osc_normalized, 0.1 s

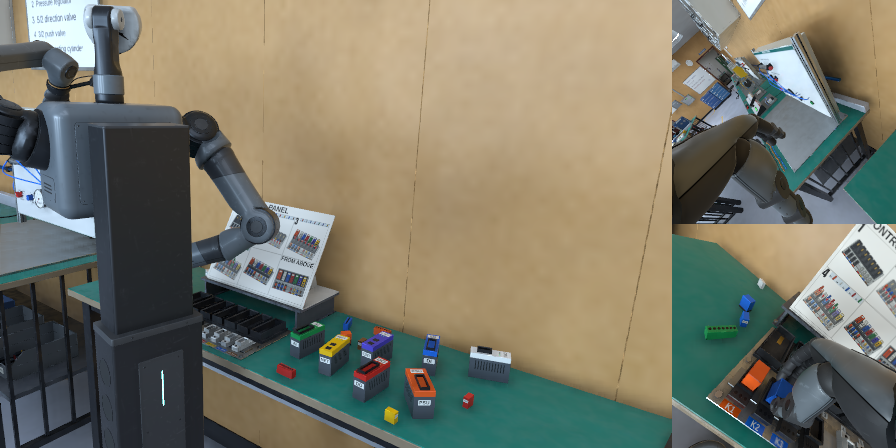R 206 -213 56, 2 1 -100, 24 -97 -1, 23, tips 16 27 123, 25 66 124, 6 66 124, -13 42 57. L 605 -51 552, 0 0 -100, -100 0 0, 96, tips 17 13 122, 29 -106 123, 6 -107 125, -18 -107 121. Base. Camera -1193 458 694, 70 -67 -24, -68 -73 4

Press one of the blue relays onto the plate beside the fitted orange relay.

[0.000, 0.000, 0.000, 0.000, 0.000, 0.000, 0.50, 0.000, 0.000, 0.000, 0.000, 0.000, 0.000, 0.000, 0.000, 0.000, 0.000, 0.000, 0.000, 0.000, 0.000, 0.000, 0.000, 0.000, 0.000, -1.00, 0.000, 0.000, 0.000, 0.000, 0.000, 0.000, 0.000, 0.000, 0.000, 0.000, 0.000, 0.000, 0.000, 0.000, 0.000]
